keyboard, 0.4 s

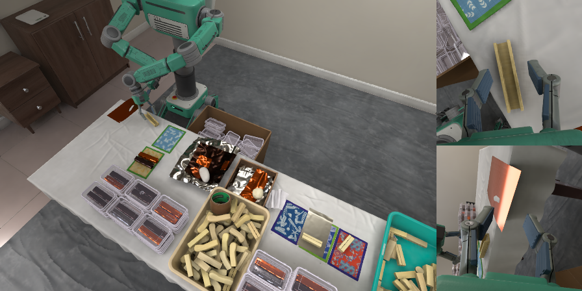R -481 1087 1216, -52 32 -79, 14 95 29, 45. L -389 1046 1011, 32 87 -37, -76 0 -65, 52. Base. Camera 1095, 0 80 61, 100 0 0

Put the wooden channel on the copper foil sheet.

R> a20 f6 s29 k1 e1 l1 L> f25 w3
